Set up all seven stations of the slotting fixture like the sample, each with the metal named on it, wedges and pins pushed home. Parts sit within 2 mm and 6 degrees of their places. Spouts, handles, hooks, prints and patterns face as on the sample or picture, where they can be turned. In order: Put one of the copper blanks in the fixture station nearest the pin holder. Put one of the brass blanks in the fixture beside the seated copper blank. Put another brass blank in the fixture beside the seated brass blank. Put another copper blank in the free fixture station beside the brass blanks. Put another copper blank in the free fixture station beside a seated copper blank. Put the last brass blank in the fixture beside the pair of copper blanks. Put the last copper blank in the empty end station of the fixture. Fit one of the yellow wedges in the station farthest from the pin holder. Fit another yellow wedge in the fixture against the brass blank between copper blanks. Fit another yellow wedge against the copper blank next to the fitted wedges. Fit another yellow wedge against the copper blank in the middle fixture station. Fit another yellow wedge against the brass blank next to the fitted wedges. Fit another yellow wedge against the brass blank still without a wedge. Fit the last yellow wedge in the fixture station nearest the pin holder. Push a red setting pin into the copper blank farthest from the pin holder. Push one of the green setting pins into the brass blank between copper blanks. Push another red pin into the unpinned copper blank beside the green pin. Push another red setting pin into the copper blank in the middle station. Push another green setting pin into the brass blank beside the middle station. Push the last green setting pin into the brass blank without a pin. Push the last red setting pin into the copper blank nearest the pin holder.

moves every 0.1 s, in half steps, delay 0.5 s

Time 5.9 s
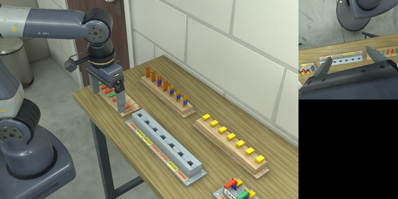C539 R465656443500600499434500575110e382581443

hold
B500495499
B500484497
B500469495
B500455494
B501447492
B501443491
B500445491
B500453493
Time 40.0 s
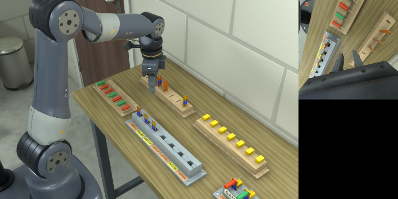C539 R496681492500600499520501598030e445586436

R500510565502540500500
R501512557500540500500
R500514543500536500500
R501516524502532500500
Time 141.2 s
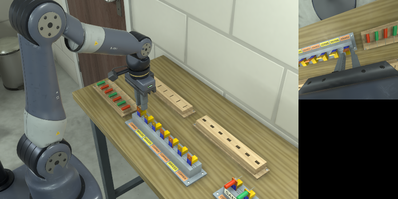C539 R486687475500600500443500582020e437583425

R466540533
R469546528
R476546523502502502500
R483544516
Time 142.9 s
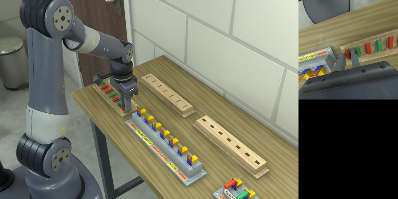C539 R471702489500600500444500583019e439585437

R501452485
R505432471
R499496494
hold
hold
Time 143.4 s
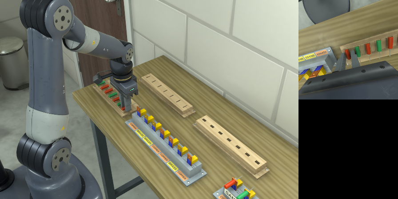C539 R471702489500600500444500583018e439585436

hold
hold
R499498494
R499498496
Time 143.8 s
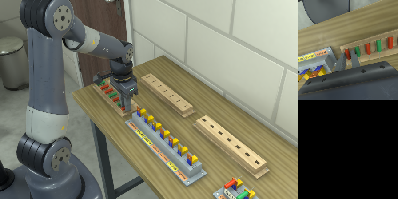C539 R471702489500600500444500583019e439585436

R500498498500500500510
R499496496500500500503
hold
R502498498
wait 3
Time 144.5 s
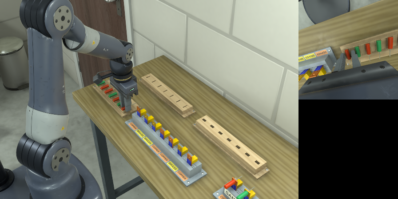C539 R471701489500600500444500583022e439585437

R500498498500500498500
hold
R500498498500500500500
hold
R500500500500500500478
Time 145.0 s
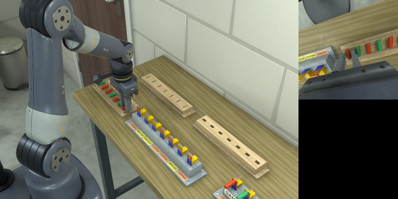C539 R471701489500600500444500583022e439585436

hold
hold
hold
R500496498
R500486498
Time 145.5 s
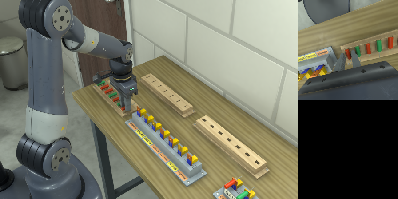C539 R471701489500600500444500583022e438585436

R502474498
R504464487
R505456473
R509452449
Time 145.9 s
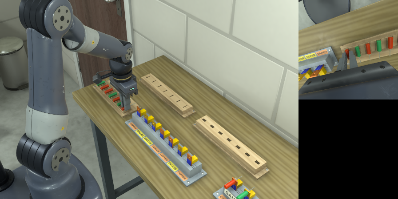C539 R471701489501600500444500583010e438585436

R515450428
R520456411498500502500
R524462404
R530472401
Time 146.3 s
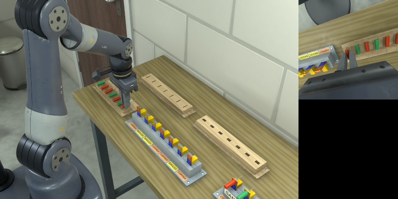C539 R471696488501600500444500583010e436584433

R534480402
R539488403
R541496403
R545502406
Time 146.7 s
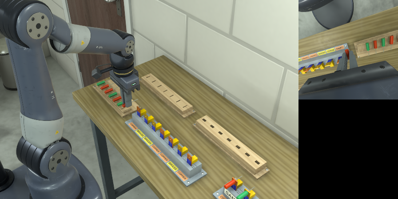C539 R474686474500600501444500583010e430581420

R548506409
R554508410
R557510412496500501500
R559512414
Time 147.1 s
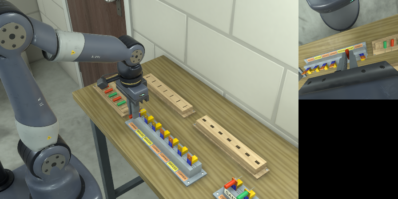C539 R481681453499600500444499583010e422581411

R564514417
R560514428
R552516441
R537514458
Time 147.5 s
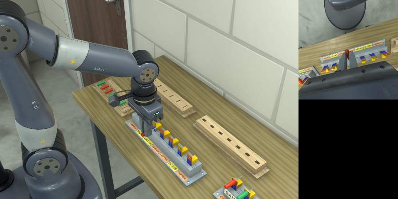C539 R490682436499600500444499583010e424581412

R522512476
R510510488
R504508497
R500504500
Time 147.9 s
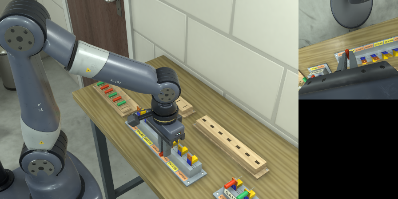C539 R504685417498600499444499583010e435581412

hold
hold
R502500502
R505500503
